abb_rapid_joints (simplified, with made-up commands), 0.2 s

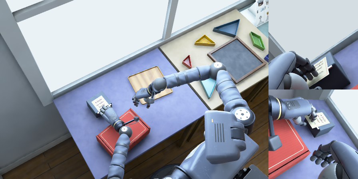R joints 73 38 -89 100 66 -55 40, 527 -72 148, -22 7 -97, 85 50 -16, 50, tips 16 14 124, 21 79 125, 4 80 125, -13 80 122, -28 82 109. L joints 40 27 -71 85 -30 -49 89, 655 90 82, 59 -4 -81, -81 6 -59, 21, tips 15 -29 124, 21 -65 125, 4 -65 125, -12 -66 122, -28 -68 109. Torso joints 736. Base. Camera 63 472 1603, 34 -35 -87, -68 -74 3
T_ROB_R: MoveAbsJ [72.8,38.2,-89.0,99.9,65.6,-55.2,39.8], v10, fine, tool0;
T_ROB_R: g_MoveTo 50.4;
T_ROB_R: Set_thumb [15.6,13.8,124.5];
T_ROB_R: Set_index [21.2,78.9,125.1];
T_ROB_R: Set_middle [4.2,79.6,125.3];
T_ROB_R: Set_ring [-12.5,79.9,121.7];
T_ROB_R: Set_little [-27.8,81.8,109.4];
T_ROB_L: MoveAbsJ [39.6,26.8,-70.5,84.8,-29.5,-48.8,88.8], v10, fine, tool0;
T_ROB_L: g_MoveTo 21.5;
T_ROB_L: Set_thumb [14.7,-28.5,124.1];
T_ROB_L: Set_index [20.8,-64.9,125.3];
T_ROB_L: Set_middle [4.3,-65.0,125.1];
T_ROB_L: Set_ring [-12.4,-65.9,121.7];
T_ROB_L: Set_little [-27.7,-67.8,109.3];
Set_torso [735.6];
Set_base [0.0,0.0,0.0];

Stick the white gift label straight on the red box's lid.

T_ROB_R: MoveAbsJ [72.8,38.2,-89.0,99.8,65.6,-55.1,39.7], v10, fine, tool0;
T_ROB_R: g_MoveTo 50.1;
T_ROB_R: Set_thumb [15.4,13.9,124.5];
T_ROB_R: Set_index [21.2,78.9,125.4];
T_ROB_R: Set_middle [4.2,79.4,125.2];
T_ROB_R: Set_ring [-12.6,79.8,121.6];
T_ROB_R: Set_little [-27.8,82.1,109.4];
T_ROB_L: MoveAbsJ [40.1,26.1,-70.3,83.2,-29.4,-47.9,88.7], v40, fine, tool0;
T_ROB_L: g_MoveTo 21.7;
T_ROB_L: Set_thumb [14.7,-28.2,124.2];
T_ROB_L: Set_index [20.8,-65.1,125.3];
T_ROB_L: Set_ring [-12.5,-66.2,121.7];
T_ROB_L: Set_little [-27.7,-67.6,109.3];
Set_base [0.1,0.0,0.0];
